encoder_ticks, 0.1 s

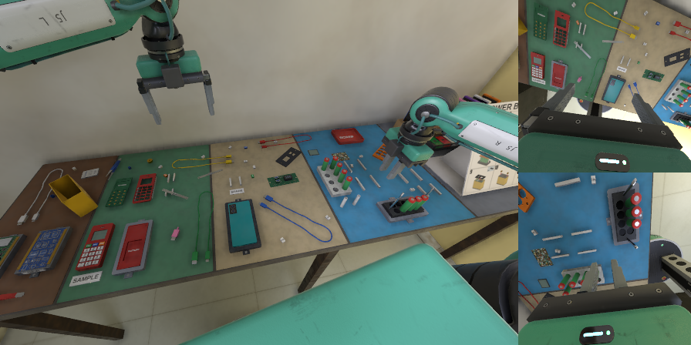R joints 104 98 -101 121 -90 93 -60, 387 -528 131, 1 0 -100, -99 14 -1, 25. L joints 113 15 -92 84 -69 97 -110, 579 -4 319, 0 0 -100, 0 -100 0, 110. Torso joints 591. Base. Camera 130 -29 560, 65 -23 -73, -33 -94 0
3236,3168,902,3421,1022,3111,1370,25,3331,2221,1006,3005,1268,3147,795,110,591,0,0,2048

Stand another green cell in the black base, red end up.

3215,3075,900,3382,1029,3080,1422,25,3332,2222,1007,3006,1268,3147,795,110,591,0,0,2048
